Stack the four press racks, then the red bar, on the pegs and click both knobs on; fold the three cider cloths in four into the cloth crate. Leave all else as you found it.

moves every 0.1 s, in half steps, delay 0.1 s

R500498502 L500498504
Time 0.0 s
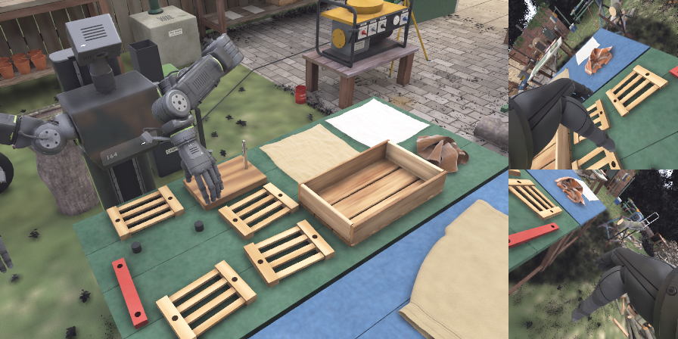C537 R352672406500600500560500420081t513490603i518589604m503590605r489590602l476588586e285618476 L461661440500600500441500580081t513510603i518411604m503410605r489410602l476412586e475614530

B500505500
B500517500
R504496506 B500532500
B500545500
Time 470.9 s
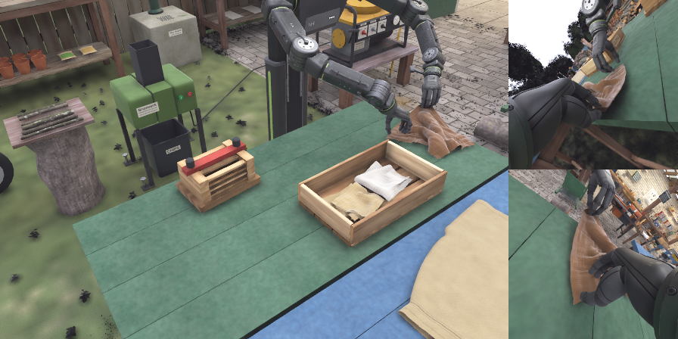C537 R621712573501600500596498527035t512516604i518563605m503563605r489564602l477565592e538645600 L657706608488593464529538588000t515463602i520453605m504455604r489460602l477458592e668650714

R500516504
R498510502
R498506502
R498502502
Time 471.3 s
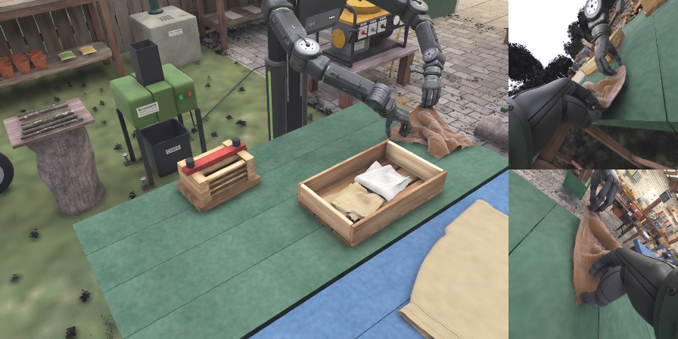C537 R621715573501600500596499527035t512516604i518563605m503563605r489564602l477565592e539646601 L657707608488593464529538588000t515463602i520453605m504455604r489460602l477458592e668650714

hold
hold
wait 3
R500498504
hold
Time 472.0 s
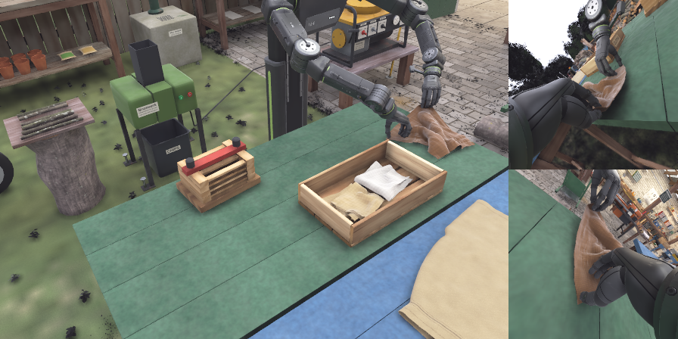C537 R621715573501600500596499527035t512516604i518563605m503563605r489564602l477565592e540646601 L657707608488593464529538588000t515463602i520453605m504455604r489460602l477458592e668650714

hold
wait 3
R498502504
hold
R498504502
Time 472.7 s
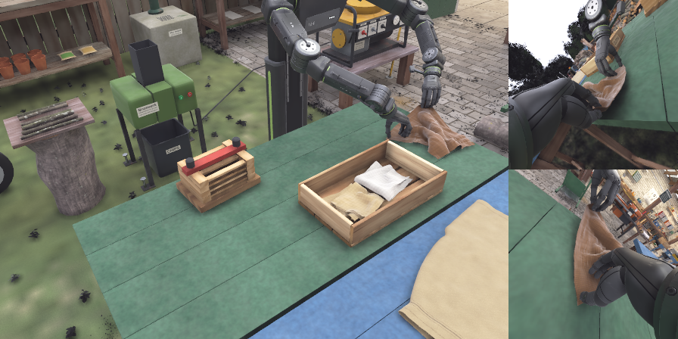C537 R621716573501600500596499527035t512516604i518563605m503563605r489564602l477565592e540647601 L657707608488593464529538588000t515463602i520453605m504455604r489460602l477458592e668650714

R498504502t501500500
Rt501502500i500498500m500498500r500498500l500498500
Rt501507499i500496499r500494500l500494500
Rt502517496i499491498m500496499
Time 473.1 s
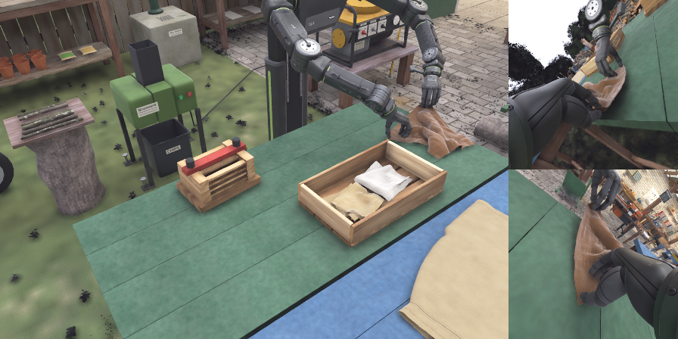C537 R622716573501600500596499527034t512515604i518562605m503562605r489563602l477564592e540647602 L657706608488593464529538588000t515463602i520453605m504455604r489460602l477458592e668650714

Rt503527492i499487497m500494498r500495500
Rt502524492i499488497m500493498r500497500l500497500
R496502502t501515495i500491498m500494499r500497500l500497500
Rt500503500i500496499m500496500r500496500l500496500
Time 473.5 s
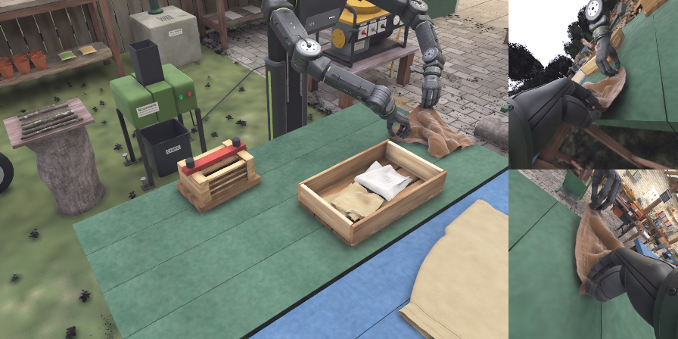C537 R622716573501600500596499527001t514539598i517550603m503556603r489557602l477558592e540647602 L657707608488593464529538588000t515463602i520453605m504455604r489460602l477458592e668650714

Rt500496503i500498501m500498501r500495500l500495500
R498502504t499494504i500499501r500495500l500495500
R498504502t499493503i500500501r500496500
Rt499494503m500499501r500497500l500497500
